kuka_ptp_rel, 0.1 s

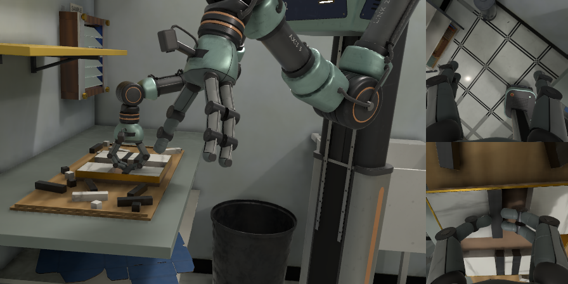R joints -7 31 85 32 -78 32, 374 -437 44, 0 0 -100, 82 -57 0, 14, tips 0 -17 130, 12 14 131, -12 14 131. L joints 16 -7 110 -17 -104 83, 546 243 289, 36 16 -92, 3 -99 -16, 126, tips 0 75 145, 12 -74 147, -12 -74 147. Torso joints 912. Base. Camera 783 674 410, -53 -82 -22, -85 53 6

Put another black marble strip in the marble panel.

R: GRIP(0.0)
R: SET_thumb({thumb_x 0.0, thumb_y -5.5, thumb_z 3.0})
R: SET_index({index_x 0.0, index_y 5.0, index_z 2.5})
R: SET_middle({middle_x 0.0, middle_y 4.0, middle_z 1.5})
